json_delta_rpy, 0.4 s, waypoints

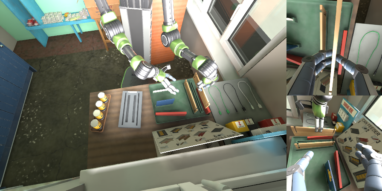R 507 375 1056, 16 84 -52, 91 7 40, 109, tips 0 -64 146, 12 62 147, -12 62 147. L 429 578 945, 3 -6 -100, -34 94 -6, 3, tips 0 10 144, 12 -10 146, -12 -10 146. Base. Camera 936 291 1734, -43 -12 -90, -19 98 -4

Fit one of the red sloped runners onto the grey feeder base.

{"right": {"position": {"x": 0.1, "y": 0.1, "z": -0.1}, "grip": 0.87, "thumb": {"thumb_x": 0.0, "thumb_y": -0.5, "thumb_z": 0.1}, "index": {"index_x": 0.0, "index_y": 1.1, "index_z": -0.1}, "middle": {"middle_x": 0.0, "middle_y": 1.1, "middle_z": -0.1}}, "left": {"position": {"x": 0.5, "y": -0.2, "z": 6.7}, "rotation": {"roll": -0.2, "pitch": 0.2, "yaw": 0.0}, "grip": 0.00, "thumb": {"thumb_x": 0.0, "thumb_y": -12.7, "thumb_z": -5.9}, "index": {"index_x": 0.0, "index_y": 9.5, "index_z": -3.9}, "middle": {"middle_x": 0.0, "middle_y": 9.5, "middle_z": -3.9}}}
